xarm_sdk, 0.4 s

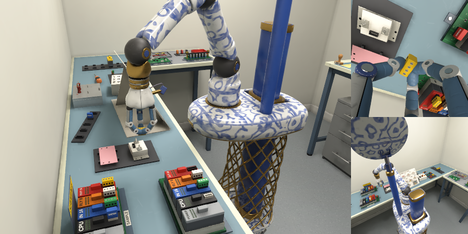R 479 248 151, 1 -1 -100, 11 99 -1, 8, tips 0 -15 146, 5 9 142, -5 9 142. Base. Camera 605 1001 578, -27 -85 -45, -95 30 0
arm.set_servo_cartesian([478.7, 247.7, 150.8, -179.6, 0.9, 173.9])
arm.set_gripper_position(46)
arm.move_thumb(0.0, -14.9, 145.9)
arm.move_index(5.2, 8.9, 141.8)
arm.move_middle(-5.2, 8.8, 142.0)
base.move(0.0, 0.0, 0.0)

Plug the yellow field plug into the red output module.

arm.set_servo_cartesian([407.5, 336.3, 146.5, -178.6, 0.5, 177.3])
arm.set_gripper_position(63)
arm.move_thumb(0.0, 9.2, 130.8)
arm.move_index(-12.8, -7.1, 125.8)
arm.move_middle(13.8, -8.2, 125.0)
base.move(0.0, 0.1, 0.0)
